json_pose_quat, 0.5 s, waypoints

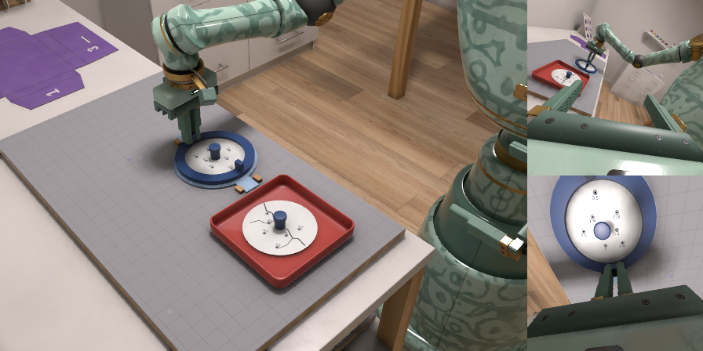R 463 -485 46, 0 -2 -100, 100 -6 0, 9. L 428 40 203, -19 -98 -7, -93 16 33, 110. Camera 1001 158 671, -57 -49 -66, -65 76 -1
{"right": {"position": [0.463, -0.485, 0.046], "rotation": [0.006, 0.727, 0.687, -0.006], "gripper": 0.009}, "left": {"position": [0.428, 0.040, 0.203], "rotation": [0.593, 0.553, -0.479, 0.337], "gripper": 0.110}}

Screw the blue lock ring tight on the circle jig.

{"right": {"position": [0.464, -0.485, 0.046], "rotation": [0.004, 0.716, 0.698, -0.003], "gripper": 0.029}, "left": {"position": [0.428, 0.039, 0.202]}}
